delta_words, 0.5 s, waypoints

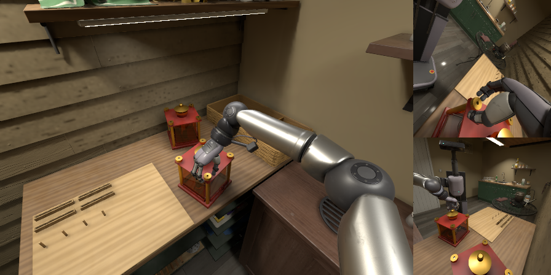R 2 435 375, 1 100 0, -87 1 -49, 31, tips 13 17 105, 20 62 106, 5 61 106, -9 34 55. Base. Camera 593, 0 61 79, 100 0 0

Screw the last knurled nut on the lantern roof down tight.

R near 1 ccw 24 close 27t500507500i500487500m500489500r500500500 B500500500
